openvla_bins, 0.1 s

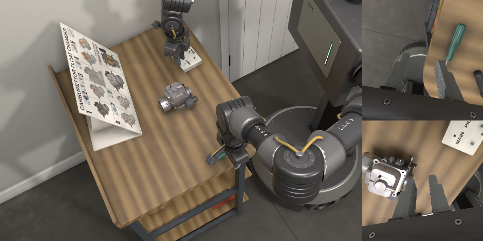R -5 -223 1338, 11 49 86, 42 -81 41, 20. L 164 126 1179, 12 49 86, -46 -74 49, 40. Base. Camera 1989, -12 -49 -86

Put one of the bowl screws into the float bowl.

135 120 145 133 147 161 47 128 128 128 128 128 128 92 128 128 128
